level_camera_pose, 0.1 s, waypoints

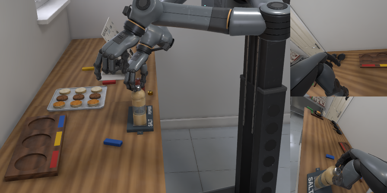R -62 578 1404, -1 100 0, -71 -1 -70, 27, tips 17 25 123, 26 69 125, 6 69 125, -13 40 67. L -119 388 1057, -12 98 17, 77 -1 63, 46, tips 17 -4 124, 27 -88 125, 6 -44 75, -13 -40 66. Base. Camera 1610, -2 41 91, 100 6 0
R484645601499600500429499430027t500500500i500500500m500500500r500500500 L470597514488598517577499563046t500500500i500500500m500500500r500500500 B500500500

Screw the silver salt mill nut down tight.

R484644601499600500450500413030t500498501i500501501m500501500 L470597514488598517578498562046r500500499
